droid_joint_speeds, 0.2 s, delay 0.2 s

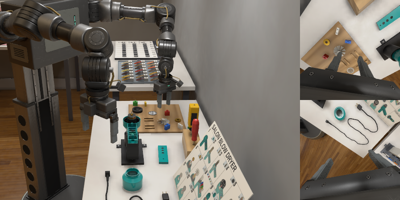R joints 110 20 -137 51 -70 39 -147, 670 -369 349, 0 0 -100, 100 -5 0, 110. L joints 91 33 -119 96 -62 -2 -43, 517 276 152, -1 0 -100, -27 -96 0, 49. Torso joints 852. Base. Camera 1305 -1054 900, -50 76 -43, 83 56 2

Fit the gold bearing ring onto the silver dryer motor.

[-0.01, -0.01, -0.01, -0.02, 0.00, 0.02, -0.01, 0.00, -0.18, 0.17, -0.10, -0.56, 0.18, 0.17, -0.51, 0.55, 0.000, 0.000, 0.000, 0.00]
